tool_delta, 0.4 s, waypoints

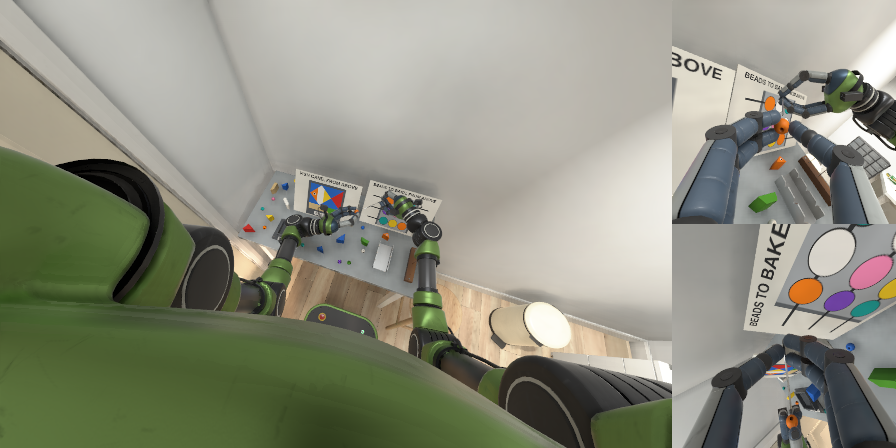R 195 768 479, -38 64 66, 26 76 -59, 0, tips 0 -8 146, 12 8 147, -12 8 147. L 73 766 420, 89 5 45, 42 -50 -76, 8, tips 0 13 145, 12 -12 146, -12 -12 146. Base. Camera 957, 0 90 44, 100 0 0

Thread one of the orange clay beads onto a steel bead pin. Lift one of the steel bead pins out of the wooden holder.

R500500500500500500501t500504498i500496498m500496499 L499501514501501500492t500497499i500502499m500504498
